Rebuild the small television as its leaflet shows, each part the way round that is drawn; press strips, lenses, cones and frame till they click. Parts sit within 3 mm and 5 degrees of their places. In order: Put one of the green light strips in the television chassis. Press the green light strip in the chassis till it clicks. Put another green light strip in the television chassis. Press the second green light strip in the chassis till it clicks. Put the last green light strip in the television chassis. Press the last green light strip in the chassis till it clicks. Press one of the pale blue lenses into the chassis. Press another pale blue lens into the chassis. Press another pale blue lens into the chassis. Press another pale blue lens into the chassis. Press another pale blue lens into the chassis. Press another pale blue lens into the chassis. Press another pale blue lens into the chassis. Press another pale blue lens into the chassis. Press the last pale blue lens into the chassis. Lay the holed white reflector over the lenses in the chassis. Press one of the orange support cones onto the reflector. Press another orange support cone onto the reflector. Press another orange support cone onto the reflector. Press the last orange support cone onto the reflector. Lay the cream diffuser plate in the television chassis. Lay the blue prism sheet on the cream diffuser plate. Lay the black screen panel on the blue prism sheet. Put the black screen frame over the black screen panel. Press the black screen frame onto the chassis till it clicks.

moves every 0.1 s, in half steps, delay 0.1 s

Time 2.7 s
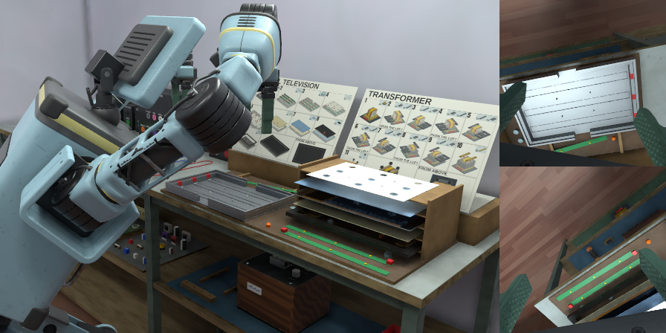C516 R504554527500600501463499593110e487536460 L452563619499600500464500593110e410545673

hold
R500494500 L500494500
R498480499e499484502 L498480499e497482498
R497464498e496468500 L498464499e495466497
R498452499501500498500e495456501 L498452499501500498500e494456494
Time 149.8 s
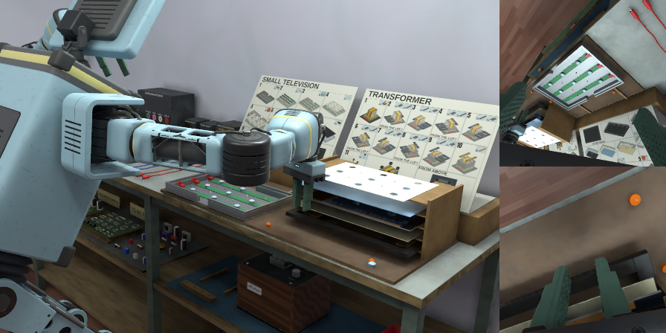C516 R538616568499600500437499578027e500564501 L398544666543588480525510596110e315540703

R577508404501460498500
R577508404499458497500
R576508405498458499500e499496497
R575510407498460499500e505494507
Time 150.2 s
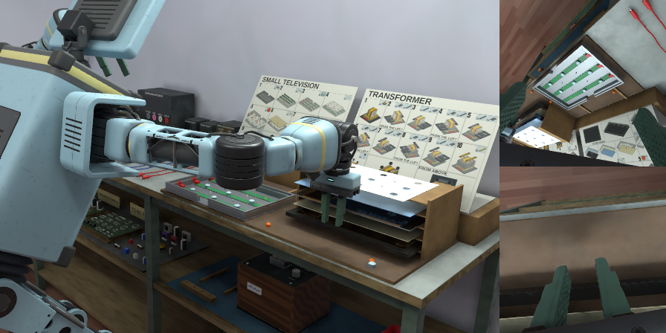C516 R557618544499600500415499552027e497564496 L398544666544588480525510596110e315540703

R570508416499462497500
R557506429499468497500
R542504448498476499500
R529504466500484500500
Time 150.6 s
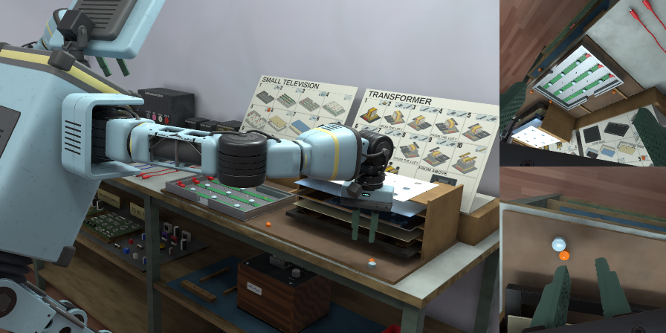C516 R569619528499600500405499531027e498564499 L398544666543588480525510596110e315540703

R515502486500492500500
hold
hold
hold
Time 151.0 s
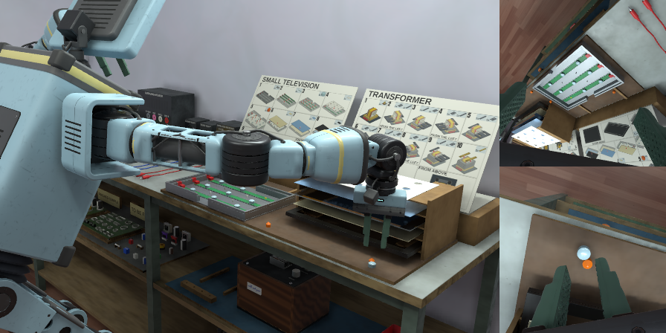C516 R573620524499600500403499524027e500564502 L398544666543588480525510596110e315540703

hold
hold
R500522500
R500542500
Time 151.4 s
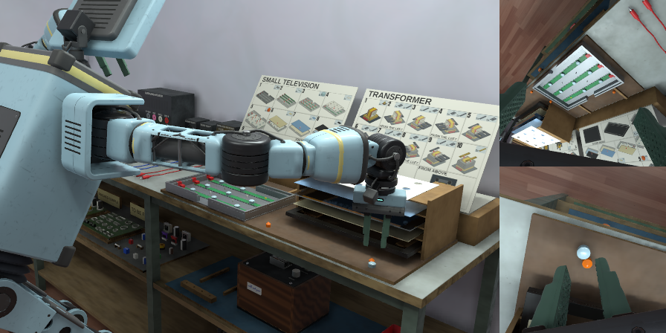C516 R573621524499600500403499524027e500565502 L398544666543588480525510596110e315539703

R499546502
R499538502
R500532500
R500526500
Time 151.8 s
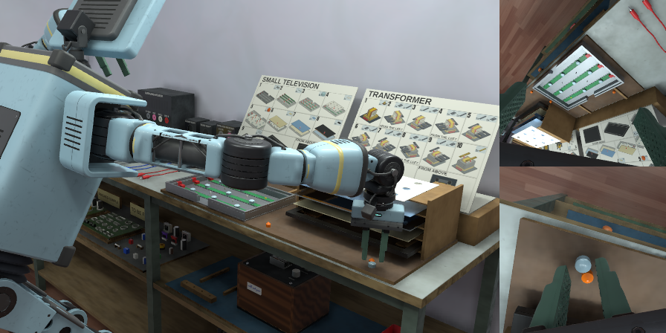C516 R573630524499600500403499524027e500567502 L398544666543588480525510596110e315540703

R500516500
hold
hold
R500500500500500500482
hold
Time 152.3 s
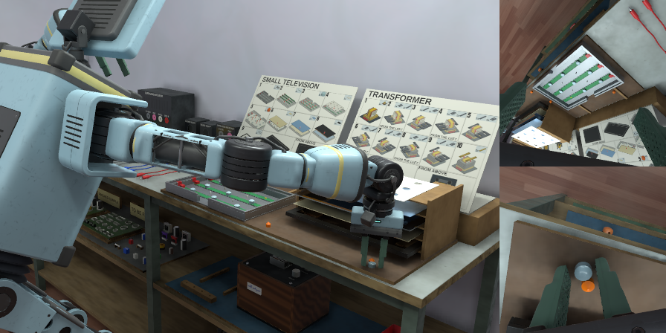C516 R573632524499600500403499524027e500568502 L398544666543588480525510596110e315540703

hold
hold
hold
hold
R496476502
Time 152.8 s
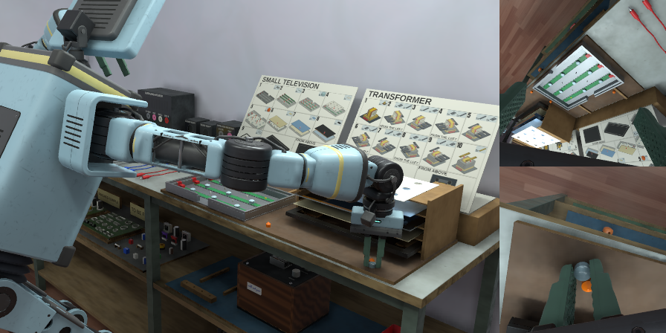C516 R573632524499600500403499524016e500568502 L398544666543588480525510596110e315540703

R486456508
R457456521
R428468537
R406472550
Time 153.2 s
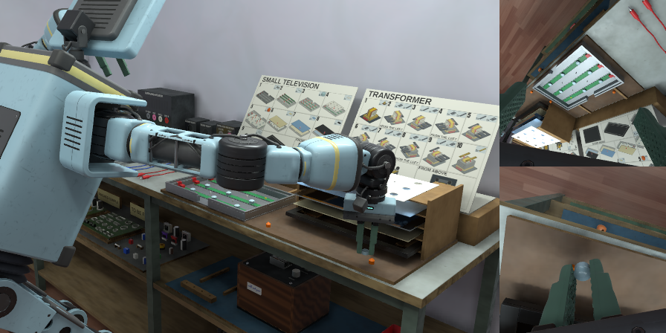C516 R567625527499600500403499524016e498566498 L398544666543588480525510596110e315540703

R393472560
R392474574
R400480588
R413488602
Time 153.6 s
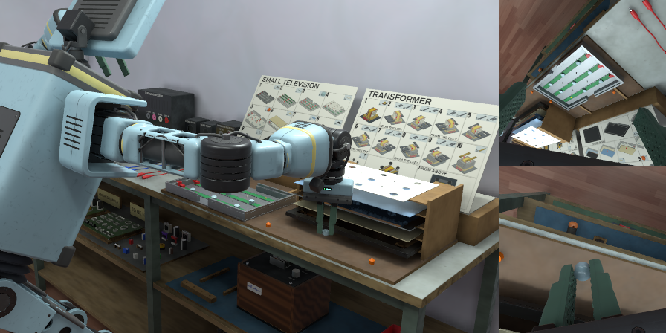C516 R545619541500600500403500524016e491563487 L398544666543588480525510596110e315540703

R425494613
R434498621e539504555
R438500622e543502569
R442500624e542502578
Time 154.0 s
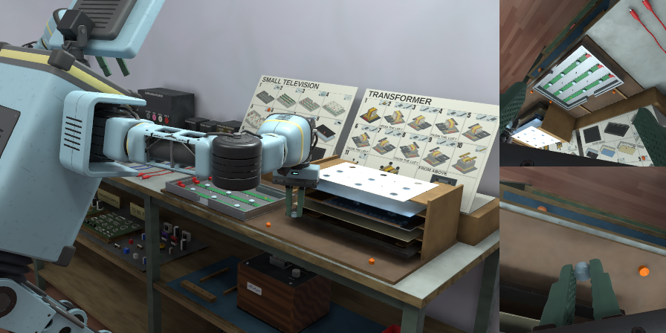C516 R527617569499600499403499524016e498564498 L398544666543588480525509596110e315539703

R446506624
R459508626
R468516630
R477520630e525510624
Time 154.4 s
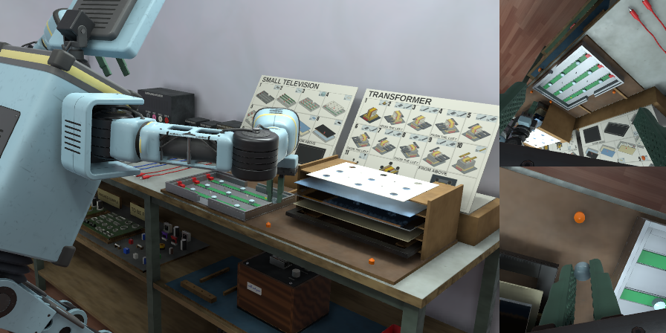C516 R518619592499600499403499524016e504565514 L398544666543588480525509596110e315539703

R486522631e515508625
R493522623e506508621
R494522610
R495516588
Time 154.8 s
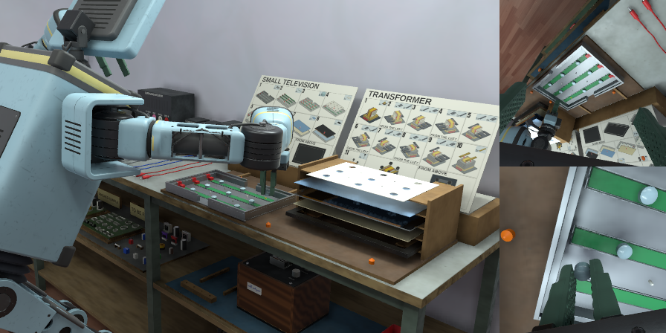C516 R515624620499600499403499524016e508568540 L398544666543588480525510596110e315540703

R498512559
R500508532
hold
hold
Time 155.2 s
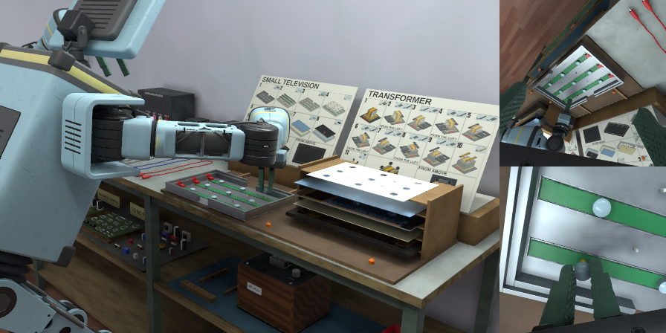C516 R514626631499600499403499524016e506569554 L398544666543588480525510596110e315540703

R501508498
R501518498
R501522498
R500520500
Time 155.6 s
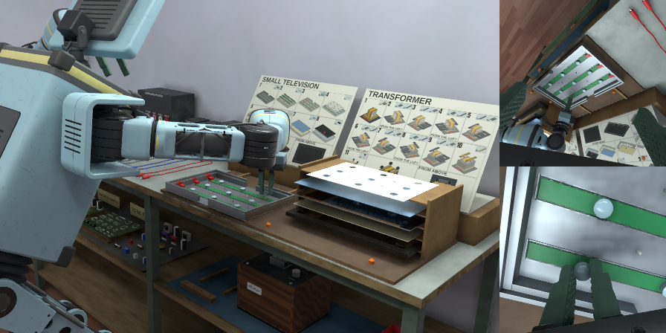C516 R515629631499600499403499524016e506571554 L398544666543588480525510596110e315540703

R500518500
R500516500
R501520498
R501524498
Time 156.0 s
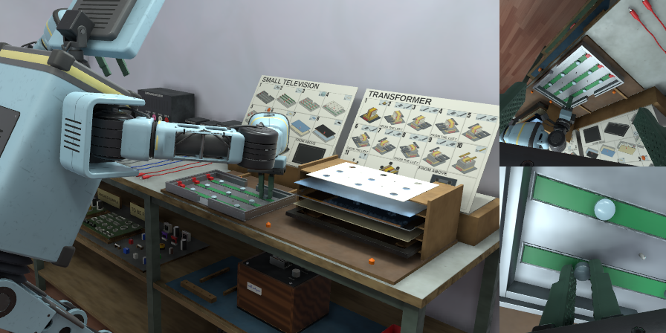C516 R514631631499600500403499524016e506572555 L397544666544588480525509596110e315540703

R501526498
hold
hold
R501512498
R501500498498500499510
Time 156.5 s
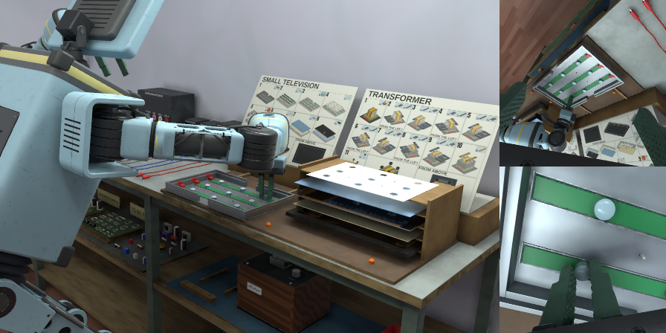C516 R514631631499600500403499524016e506572555 L397544666544588480525509596110e315540703

R501498498498500499508
hold
hold
R500494500
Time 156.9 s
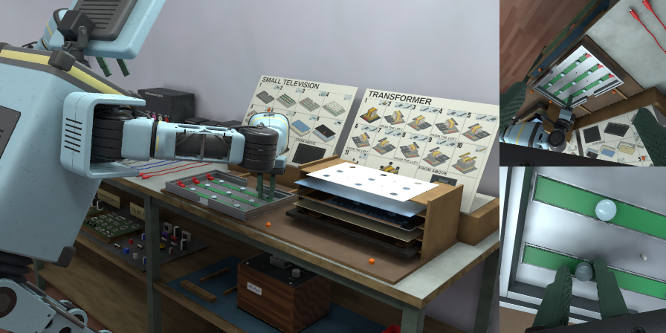C516 R514631631499600499403500524024e506572555 L398544666543588480525510596110e315540703

R500474500
R500454500e503474499
R500448500
R500456500
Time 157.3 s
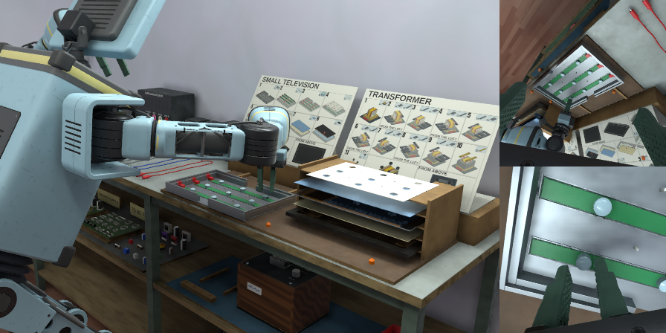C516 R515624631500600499403500524024e506569554 L398544666543588480525510596110e315540703

R500476500
hold
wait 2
R500500500
B497499500
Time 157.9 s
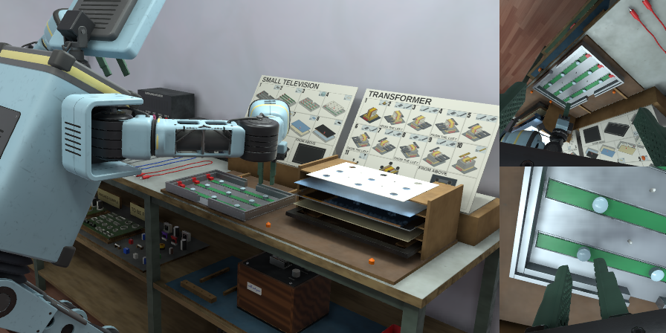C516 R515620631500600499403500524024e507566554 L398544666543588480525510596110e315540703

B488497500
B474494499
B461491499
B451488499
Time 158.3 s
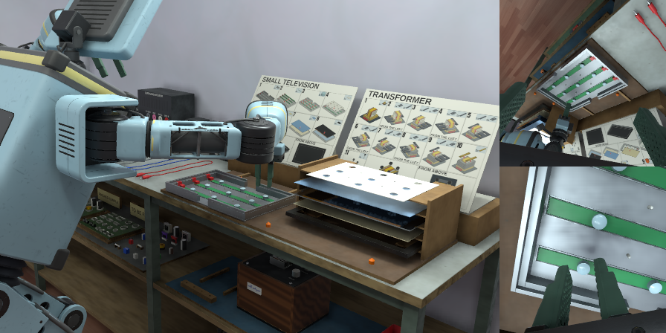C516 R511620625499600499403500524024e504566550 L395544661543588480525510596110e312540699

B445486499
B441485499
B441486499
B444487499
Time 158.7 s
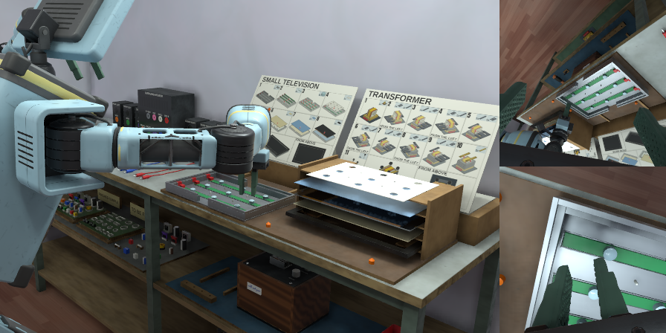C516 R499620602499600499403500524024e492566529 L382544638543588480525510596110e301540678

B451488499
B461490500
B472493500
B485497500
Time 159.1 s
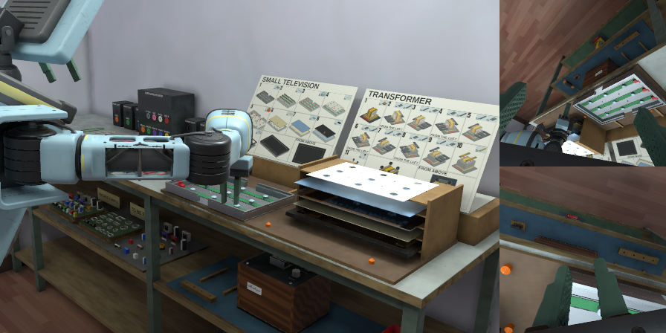C516 R488619583500600499403500524024e480566509 L371544619543588480525509596110e290540659

hold
hold
hold
hold
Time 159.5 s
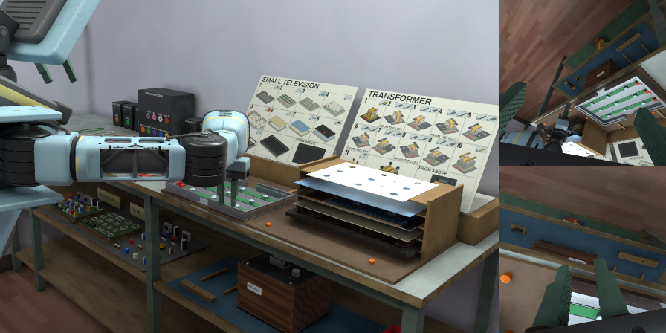C516 R487620583499600499403500524024e478567506 L371544619543588480525510596110e288540656

hold
hold
hold
R528492488500490484490 L525510505498496503460
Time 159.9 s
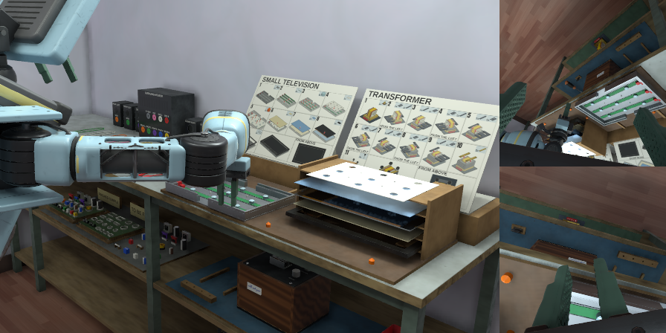C516 R487620582500600499403500524024e478566506 L370544618543588480525510596110e288540656

R554480476500480468500 L550520510496490507460
R575472467501474459500 L566528513494486510460
R583468465500470452500 L575532514491486511460
R584466463500468449500 L577532515491486511460
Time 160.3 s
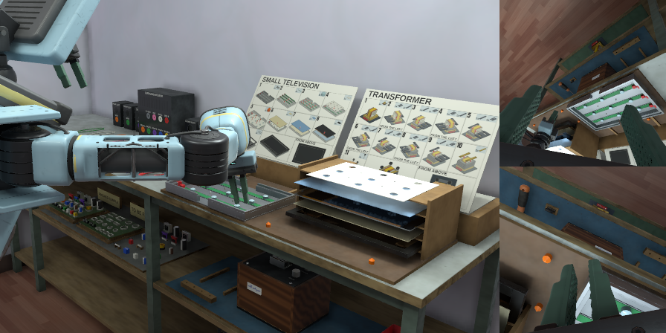C516 R499615577524597502403523509014e479564500 L381548620539590480517514597074e295539657

R585464466502468448500e501482438 L576532517493484512460e564496501
R585462466504468449500 L576532517493484512460e562492497
R583460465507468448500 L577532515494486510462
R582462467510468450500 L577532515494484510500
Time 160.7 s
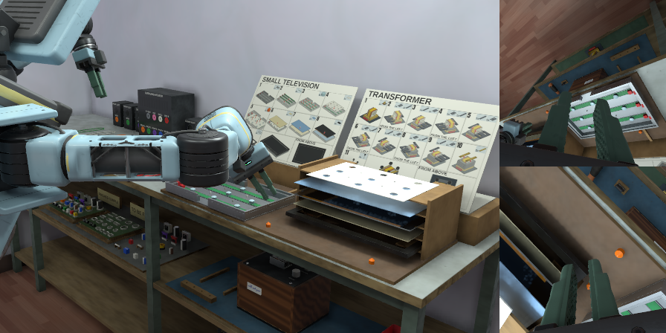C516 R518607570557581514420558488014e480561487 L398556624533592478505521598017e310538657

R583460469515470451500 L577532515492484509500
R580460470519470451500 L577530515491484511500
R577458471521468452500 L576532517493484512500
R575456470524468454500 L577532515494486510500
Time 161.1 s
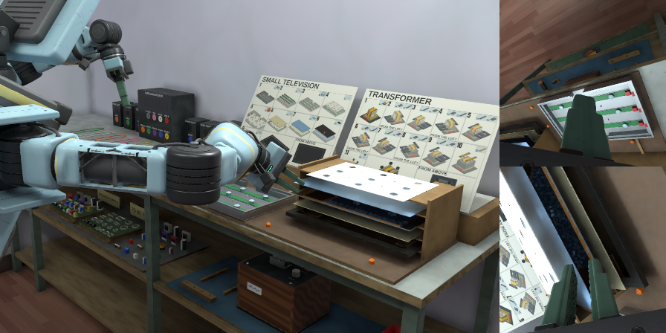C516 R535599563576553538450585482014e477563469 L415563627528593476491527596000e326539655

R573456471525470457500 L575530514494486510500
R562462474522472462500 L566528513494486510500e563500472
R550468478519476467500 L556522512495488509500
R542472480519478472500e492530486 L551520511496490507500
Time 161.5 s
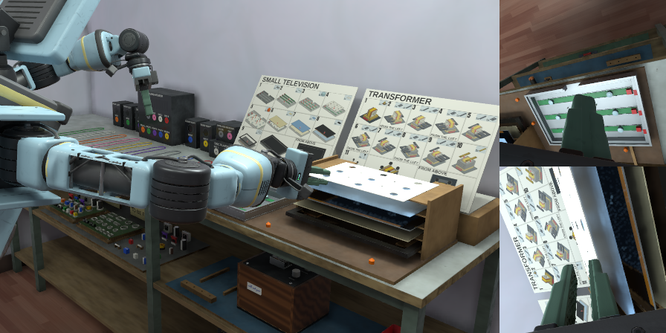C516 R551589557576517563484598492014e472568455 L432569630522594474478531593000e345540648

R535476483516482477500e494542494 L554524511494490506500
R529480487511486481500e494548499 L560524512493488508500
R519488490508490486500e495538501 L556522512496488507500
Re497518501 L546520508497490505500
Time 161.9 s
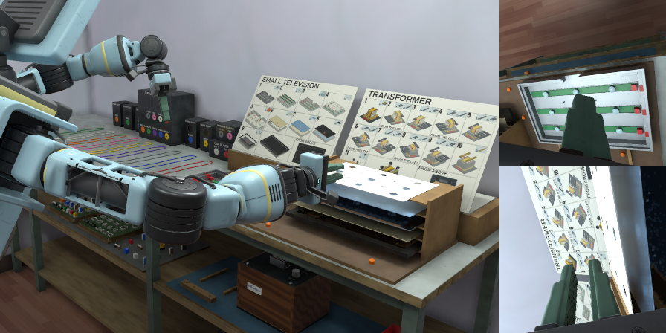C516 R557585554570502571498600500014e471574454 L442574632519594472469533589000e355542642

R500496500501500498500 L529510505498494503500
hold
R500498500 L501500503
hold
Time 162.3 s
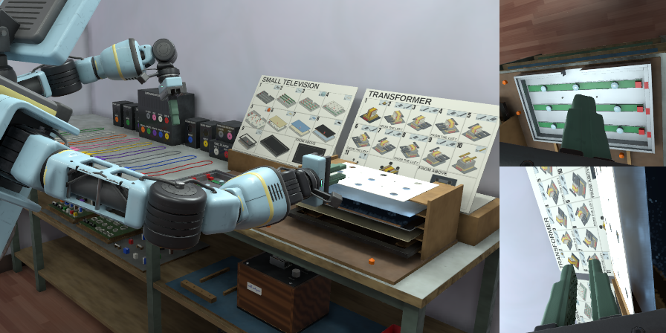C516 R558585554569500572499600501014e471576454 L447576633518594471466533588000e364543635

hold
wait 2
R501500503
hold
R499500502
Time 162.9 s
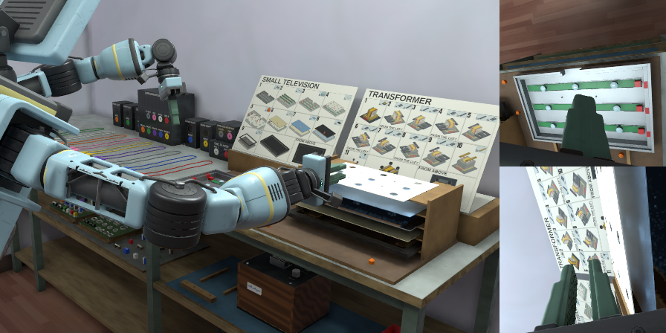C516 R558585554570500572499600501014e471576455 L447576633518594471466533588000e363543635

hold
hold
R506520506
R514542513
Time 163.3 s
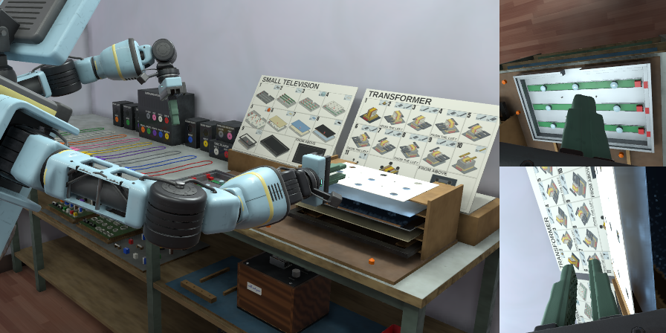C516 R558585554570500572499600501014e471576455 L447576633518594471466533588000e363543635

R516556516
R519552516
R519538518
R520522521
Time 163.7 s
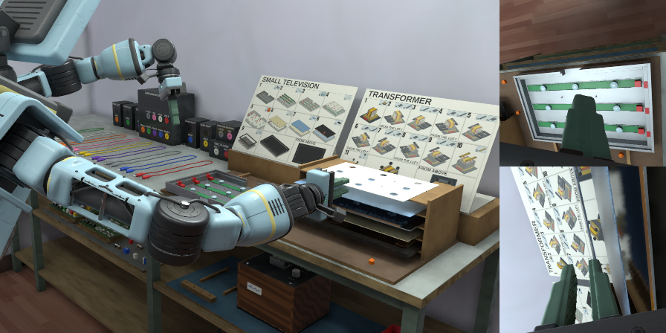C516 R562597558569500572499600501014e471589463 L447576633518594471466533588000e363543635

R522508522
R522502522
R522498522
R518500520
